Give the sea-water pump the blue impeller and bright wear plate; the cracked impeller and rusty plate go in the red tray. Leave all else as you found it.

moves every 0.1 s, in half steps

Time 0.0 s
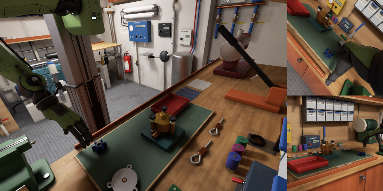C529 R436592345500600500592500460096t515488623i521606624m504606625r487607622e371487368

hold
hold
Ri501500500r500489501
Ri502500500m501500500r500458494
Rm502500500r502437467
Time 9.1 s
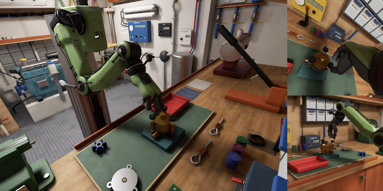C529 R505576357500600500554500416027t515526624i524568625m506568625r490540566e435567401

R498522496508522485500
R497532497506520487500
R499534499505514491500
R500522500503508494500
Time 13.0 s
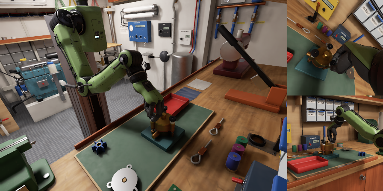C529 R505582357492599493569500427015t517529624i523560625m506557625r490543556e433569403

R505500507493482507500
R505500507492482506500t499532487
hold
R502500504
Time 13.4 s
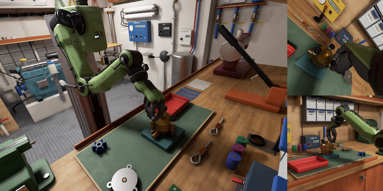C529 R506582357489599487576500435014t518529624i523560625m506557625r490543556e433569404

R500500503499498501500
Rt498532486i498482493
hold
R502500504t497532487
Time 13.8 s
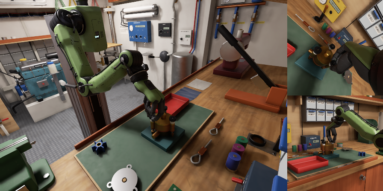C529 R506582357489598487576500435014t518530624i524560625m506557625r490543556e433570404

R503500506499494501500
R506500508496488504500
R505500510493484505500
R505500510492484506500t496531487i496483493m499485491
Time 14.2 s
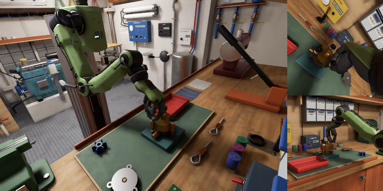C529 R506582357488598483580500440014t518530624i525560625m506557625r490543556e433570405

R505500510492484506500
R505500510492484506500
R503500508490484505500t495530487
R505500507492484503500
